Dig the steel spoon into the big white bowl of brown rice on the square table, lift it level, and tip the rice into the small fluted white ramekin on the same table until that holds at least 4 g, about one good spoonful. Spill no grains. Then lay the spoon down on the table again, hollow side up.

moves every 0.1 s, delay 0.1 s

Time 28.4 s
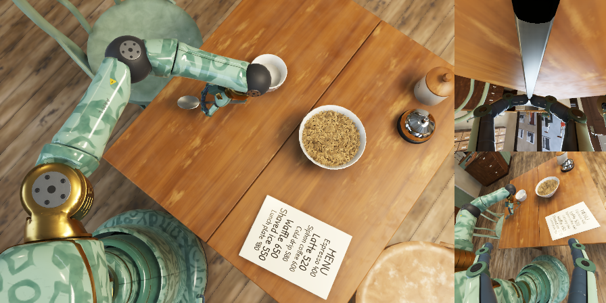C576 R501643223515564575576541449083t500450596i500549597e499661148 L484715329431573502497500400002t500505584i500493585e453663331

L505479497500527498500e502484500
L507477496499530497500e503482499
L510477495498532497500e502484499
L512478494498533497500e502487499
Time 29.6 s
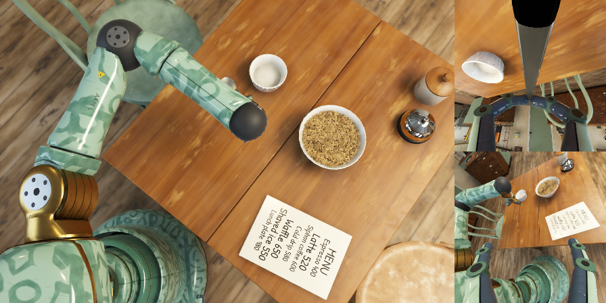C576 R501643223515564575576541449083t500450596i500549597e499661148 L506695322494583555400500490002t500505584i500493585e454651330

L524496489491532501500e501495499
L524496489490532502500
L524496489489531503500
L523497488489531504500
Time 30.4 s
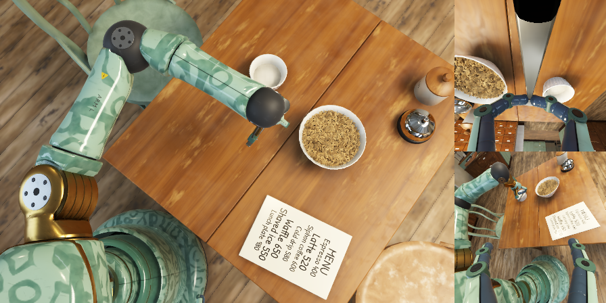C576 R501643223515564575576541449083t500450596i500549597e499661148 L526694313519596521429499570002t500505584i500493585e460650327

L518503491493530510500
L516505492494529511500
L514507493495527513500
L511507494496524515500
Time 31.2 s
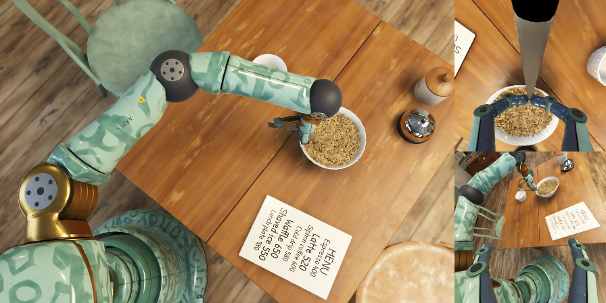C576 R501643223515564575576541449083t500450596i500549597e499661148 L538699308488599500492499600002t500505584i500493585e480652313

hold
L499499499500501501500
hold
hold
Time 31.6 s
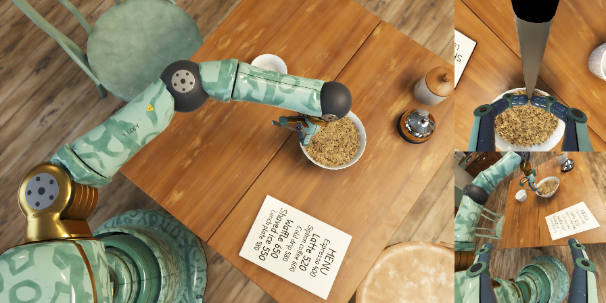C576 R501643223515564575576541449083t500450596i500549597e499661148 L538700307484599499494500600002t500505584i500493585e481652312

hold
hold
L498500500
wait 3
L500500500
L501501500
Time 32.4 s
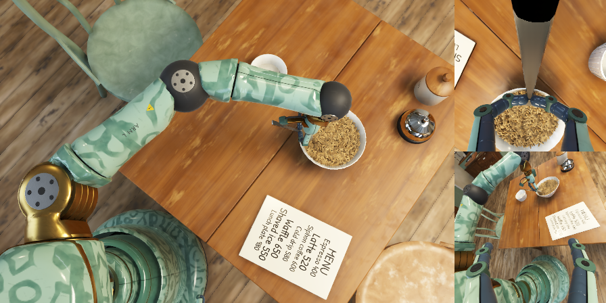C576 R501643223515564575576541449083t500450596i500549597e499661148 L538700307484599499494500600002t500505584i500493585e481653312

L503503499500500499500
L504504499500500498500
L505505500
L506505500500500498500
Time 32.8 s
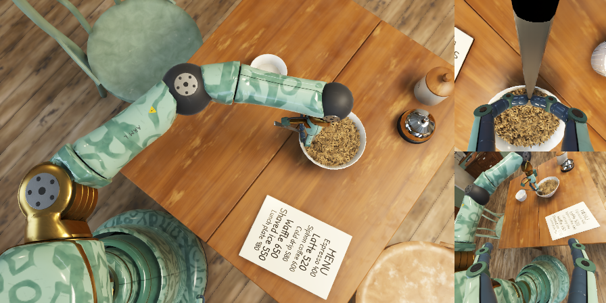C576 R501643223515564575576541449083t500450596i500549597e499661148 L540702308486599499494500600002t500505584i500493585e483654310

L506505499500500497500
L506505499500500497500
L506505499501500496500
L506505499501500495500
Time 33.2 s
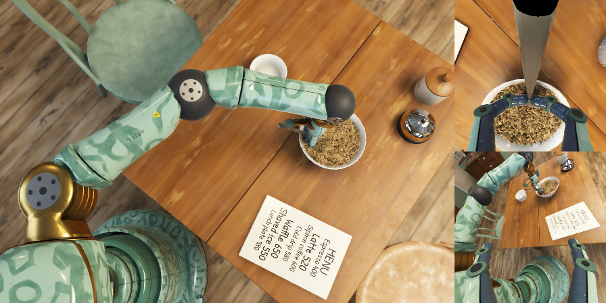C576 R501643223515564575576541449083t500450596i500549597e499661148 L544705307491600500494500600002t500505584i500493585e484655308

L506505500500500494500
L506505499500500494500
L505506499500500493500
L505506499500500492500
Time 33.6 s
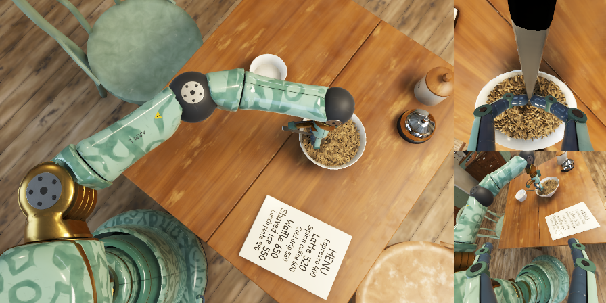C576 R501643223515564575576541449083t500450596i500549597e499661148 L547707307498600500494500600002t500505584i500493585e484657309

L506505500500500491500
L505504499501500491500
L503503499
hold
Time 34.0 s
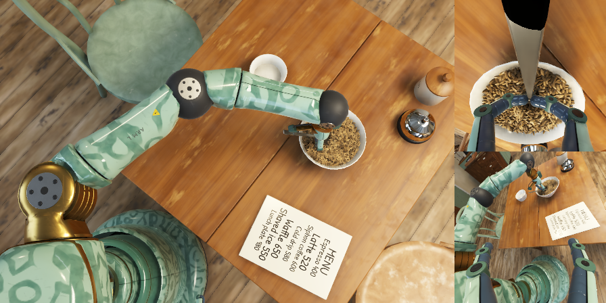C576 R501643223515564575576541449083t500450596i500549597e499661148 L550710307510599501494500600002t500505584i500493585e482658311

hold
hold
L498499500
hold
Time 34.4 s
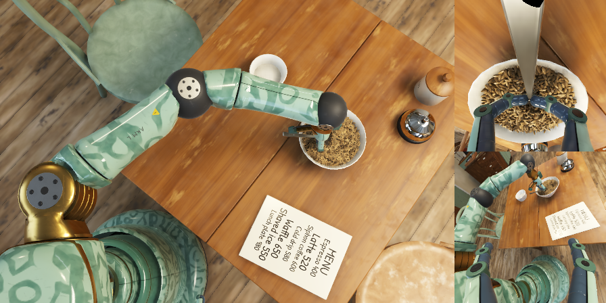C576 R501643223515564575576541449083t500450596i500549597e499661148 L550710307510599501494500600002t500505584i500493585e482658311

hold
hold
hold
hold
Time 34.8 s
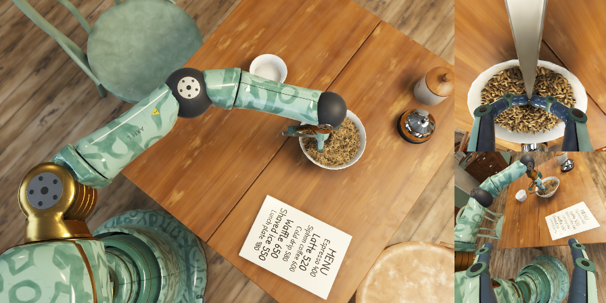C576 R501643223515564575576541449083t500450596i500549597e499661148 L550710307510599501494500600002t500505584i500493585e482658311

hold
hold
hold
hold
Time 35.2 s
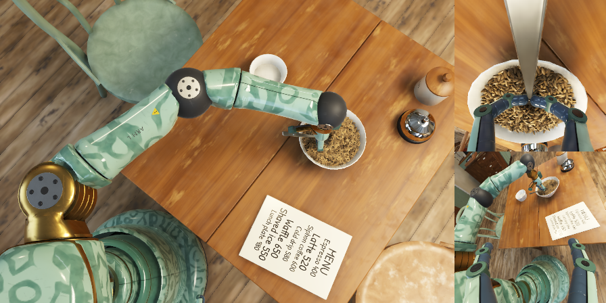C576 R501643223515564575576541449083t500450596i500549597e499661148 L550710307510599501494500600002t500505584i500493585e482658311

hold
hold
hold
hold
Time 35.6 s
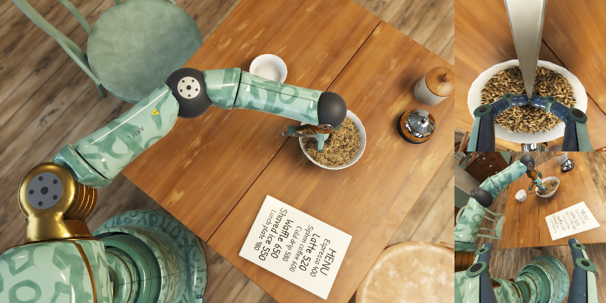C576 R501643223515564575576541449083t500450596i500549597e499661148 L550710307510599501494500600002t500505584i500493585e482658311

hold
hold
hold
hold
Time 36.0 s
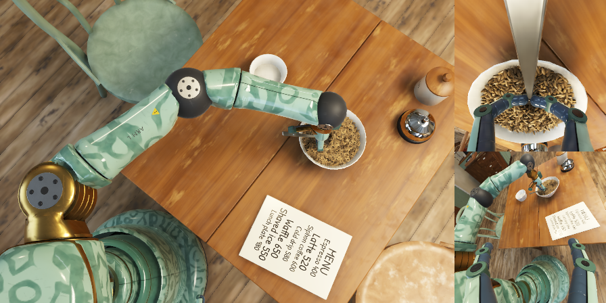C576 R501643223515564575576541449083t500450596i500549597e499661148 L550710307510599501494500600002t500505584i500493585e482658311

hold
Lt500496499i500507495
hold
hold
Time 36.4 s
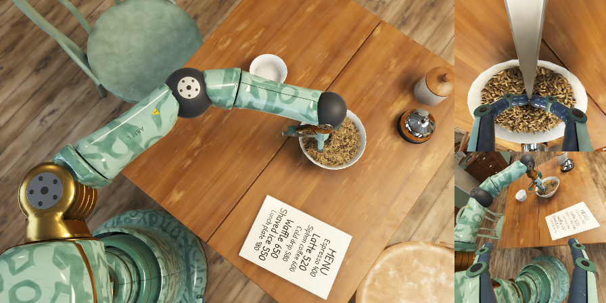C576 R501643223515564575576541449083t500450596i500549597e499661148 L550710307510599501494500600002t500505585i500493585e482658311

hold
hold
hold
hold
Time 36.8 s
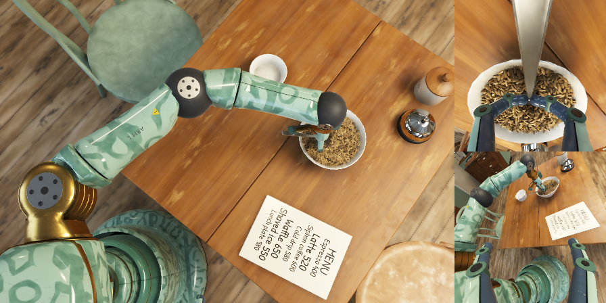C576 R501643223515564575576541449083t500450596i500549597e499661148 L550710307510599501494500600002t500505585i500493585e482658311

hold
hold
hold
hold
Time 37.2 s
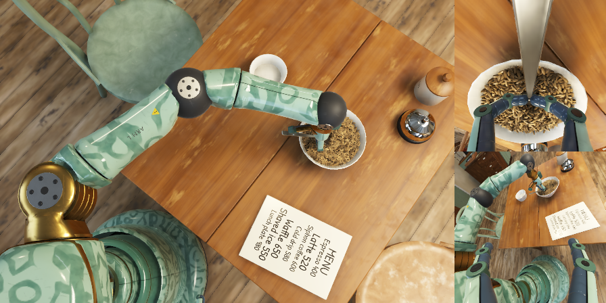C576 R501643223515564575576541449083t500450596i500549597e499661148 L550710307510599501494500600002t500505585i500493585e482658311

hold
hold
Lt500496497
hold
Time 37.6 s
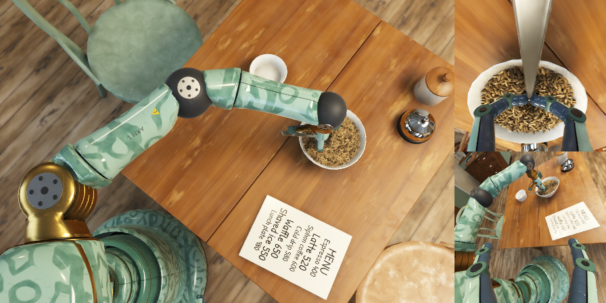C576 R501643223515564575576541449083t500450596i500549597e499661148 L550710307510599501494500600002t500505585i500493585e482658311

hold
hold
hold
hold
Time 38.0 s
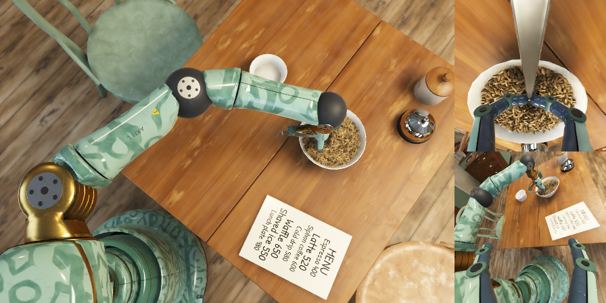C576 R501643223515564575576541449083t500450596i500549597e499661148 L550710307510599501494500600002t500505585i500493585e482658311

hold
hold
hold
hold
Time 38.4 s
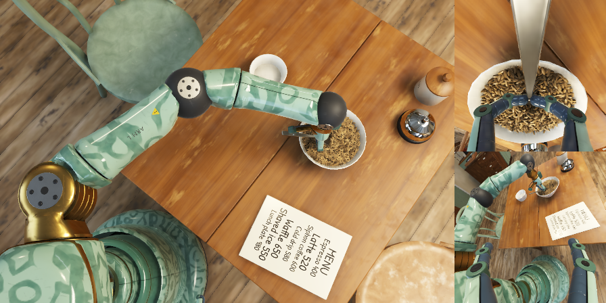C576 R501643223515564575576541449083t500450596i500549597e499661148 L550710307510599501494500600002t500505585i500493585e482658311

hold
hold
hold
hold
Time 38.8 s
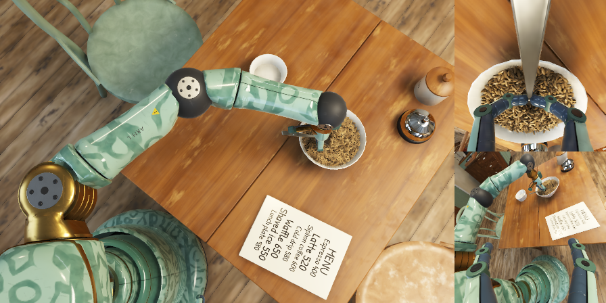C576 R501643223515564575576541449083t500450596i500549597e499661148 L550710307510599501494500600002t500505585i500493585e482658311

hold
hold
hold
hold
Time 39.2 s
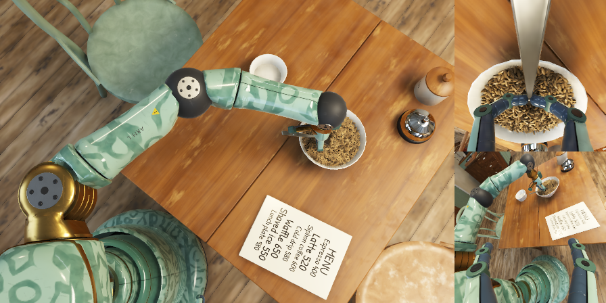C576 R501643223515564575576541449083t500450596i500549597e499661148 L550710307510599501494500600002t500505585i500493585e482658311

hold
hold
hold
hold
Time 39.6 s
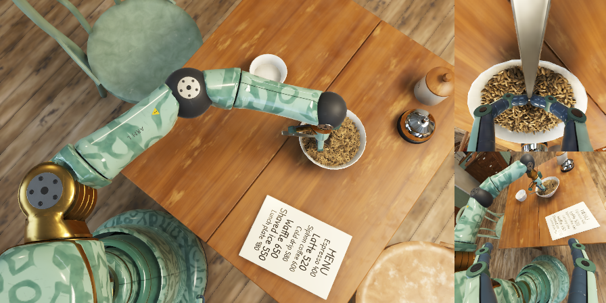C576 R501643223515564575576541449083t500450596i500549597e499661148 L550710307510599501494500600002t500505585i500493585e482658311

hold
hold
hold
hold
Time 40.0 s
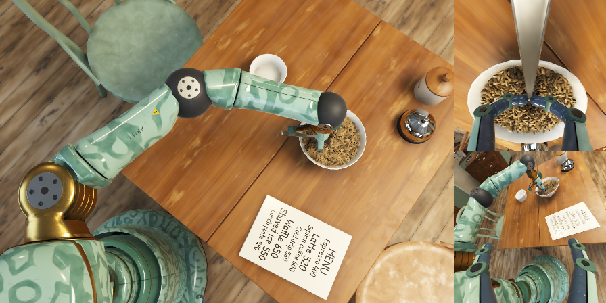C576 R501643223515564575576541449083t500450596i500549597e499661148 L550710307510599501494500600002t500505585i500493585e482658311

hold
L501501500500500495500e500498501
L504503500500500490500
L504504500500500488500
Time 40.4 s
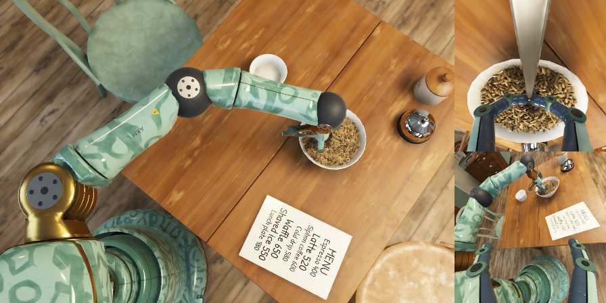C576 R501643223515564575576541449083t500450596i500549597e499661148 L551710307517598501494500600002t500505585i500493585e481657313

L503504500500500488500
L503503500501500487500
L503502499501500487500
L502501500501500487500
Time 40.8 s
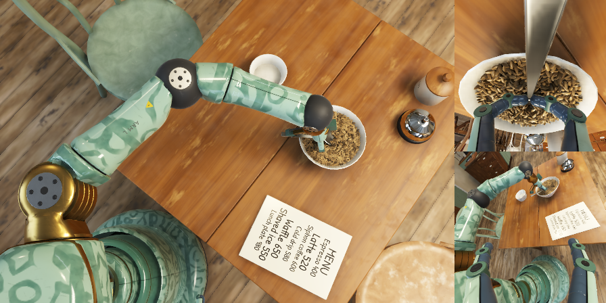C576 R501643223515564575576541449083t500450596i500549597e499661148 L553712308533594502494500600002t500505585i500493584e477658317

L501499500501500488500t500495496i500506496
L501498499500500488500
L500497499500500487500
L499496500500500487500
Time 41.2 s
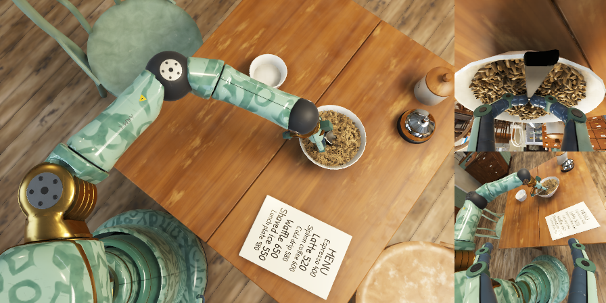C576 R501643223515564575576541449083t500450596i500549597e499661148 L554712308552585503494500600002t500505584i500493584e472659321

L498496500501500488500
L498495499501500488500
L497494499500500487500
L496493499500500488500
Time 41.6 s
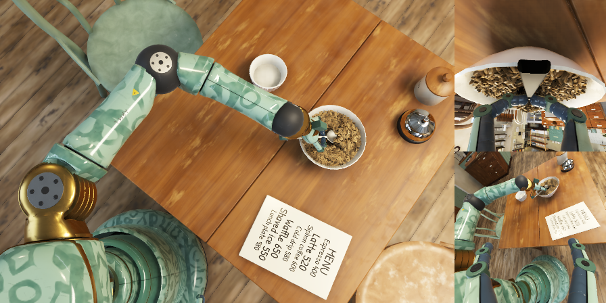C576 R501643223515564575576541449083t500450596i500549597e499661148 L554710308567574504494500600002t500505584i500493584e467660324

L495493499501500489500
L494493500501500491500
L494492500500500492500
L495494499500500494500
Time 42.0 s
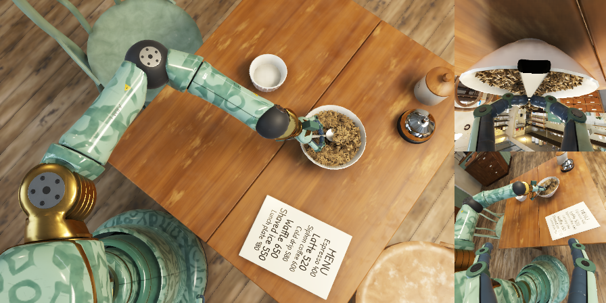C576 R501643223515564575576541449083t500450596i500549597e499661148 L552707308576564504494500600002t500505584i500493584e462662327

L496496499500500496500
hold
L499498500
hold
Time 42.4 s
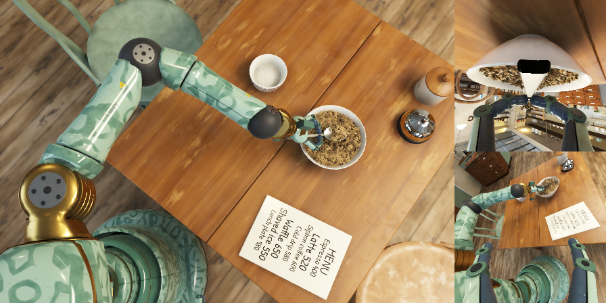C576 R501643223515564575576541449083t500450596i500549597e499661148 L552706308579562504494501600002t500505584i500493584e460662328

hold
hold
L497498504496500502500
L495497506493501503500
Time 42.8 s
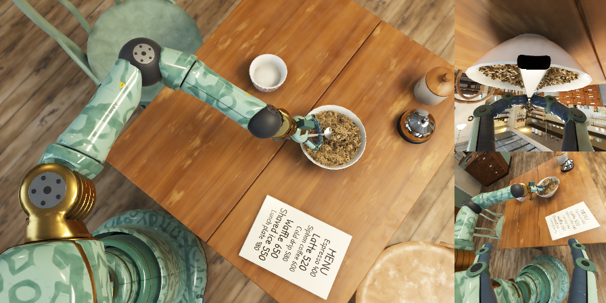C576 R501643223515564575576541449083t500450596i500549597e499661148 L551706308578563503494503600002t500505584i500493584e460662328

L496497496502500503500e504493498
L498498487511500502500
L500498496502500500500
L499500510491500499500
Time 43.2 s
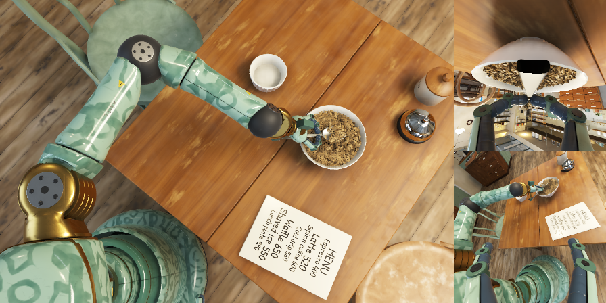C576 R501643222515564575576541449083t500450596i500549597e499661148 L551705307576565505494499600002t500505584i500493584e461660328

L498499503498500500500
L500499488510500501500
L505498491507500503500
L506497503498500503500
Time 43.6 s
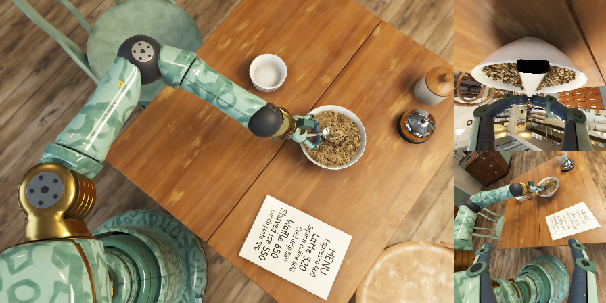C576 R501643223516564575576541449083t500450596i500549597e499661148 L551705306575565507495496600002t500505584i500493584e463660327

L495499506496500497500
L486501502498500492500
L496499500500500498500
L510497500500500506500
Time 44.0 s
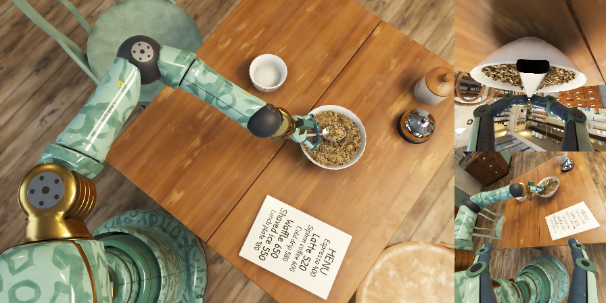C576 R501643223516564575576541449083t500450596i500549597e499661148 L550705308577563504494500600002t500505584i500493584e460661328

L507498499500500505500
L495499499500500498500
L491499501
L494499502
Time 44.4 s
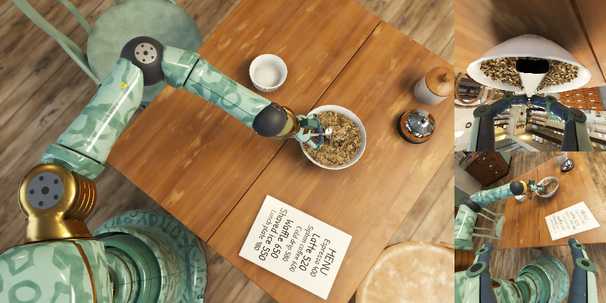C576 R501643223515564575576541449083t500450596i500549597e499661148 L551705308576565504494500600002t500505584i500493584e460661328

L495499504t500495496i500506497
L493499506
L491499509
L489499512500500501500
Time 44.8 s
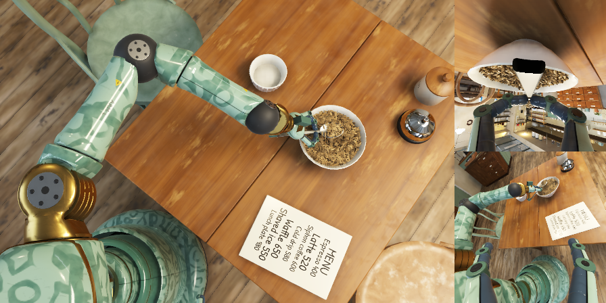C576 R501643223515564575576541449083t500450596i500549597e499661148 L548705310576565504494500600002t500505584i500493585e457660329

L487499514
L486499515
L485499517
L484499518
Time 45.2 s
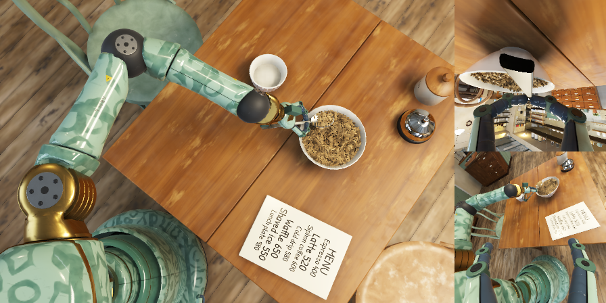C576 R501643223515564575576541449083t500450596i500549597e499661148 L542705318576565504495500600002t500505584i500493585e450660332

L484499518
L484500518
L484500518
L484499518
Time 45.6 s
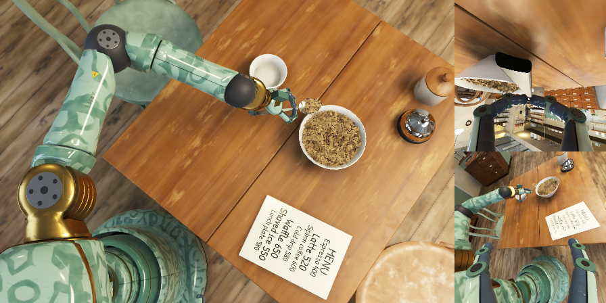C576 R501643223515564575576541449083t500450596i500549597e499661148 L536706326576565504494500600002t500505584i500493585e443660334

L484499518
L484500518
L484500517
L484499517
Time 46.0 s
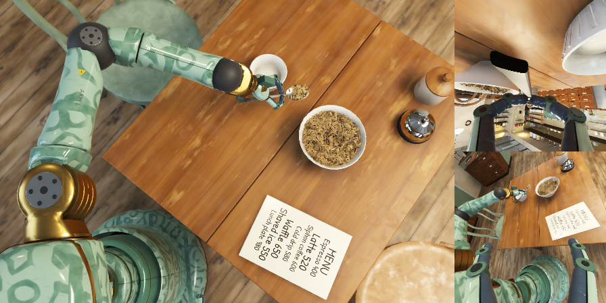C576 R501643223515564575576541449083t500450596i500549597e499661148 L529706334576565504494500600002t500505584i500493585e435661334

L484499518
L484499518
L485499517
L486499516
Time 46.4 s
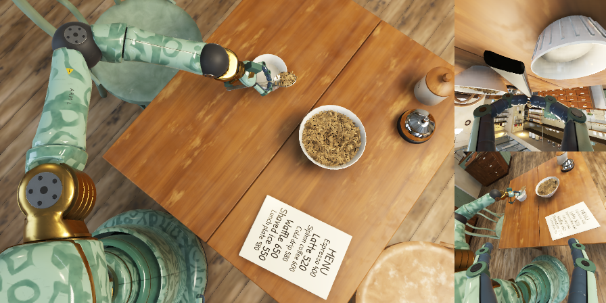C576 R501643223515564575576541449083t500450596i500549597e499661148 L523706340576565504494500600002t500505584i500493585e429661335

L487499515
L488499513
L490499509
L492499507
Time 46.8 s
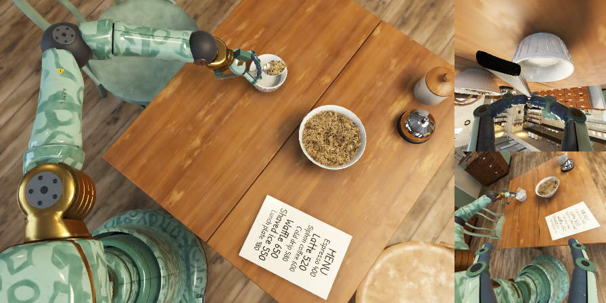C576 R501643223515564575576541449083t500450596i500549597e499661148 L518706347576565504494500600002t500505584i500493585e425661334

L495499505
L496499504
hold
hold
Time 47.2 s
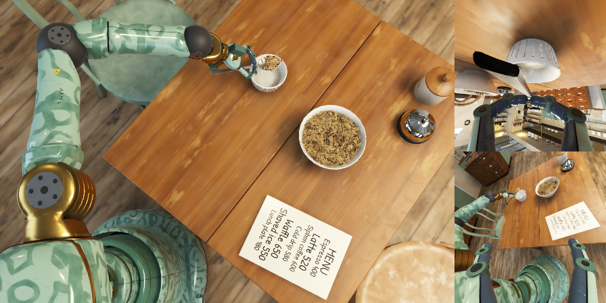C576 R501643223515564575576541449083t500450596i500549597e499661148 L516706349576565504494500600002t500505584i500493585e424661334

hold
hold
Lt500496497i500507495
L500498498
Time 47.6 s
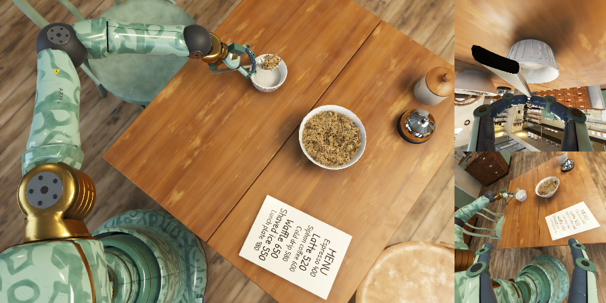C576 R501643223515564575576541449083t500450596i500549597e499661148 L516706349576565504494500600002t500505584i500493585e424661334

hold
hold
hold
L499501499501500503500
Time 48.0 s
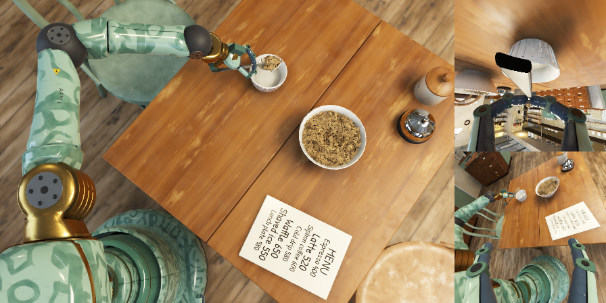C576 R501643223515564575576541449083t500450596i500549597e499661148 L516706349575566504494500600002t500505584i500493585e424661334

L498502499503500506500
L498503499505500509500
L498504499507500513500
L498504500509500517500
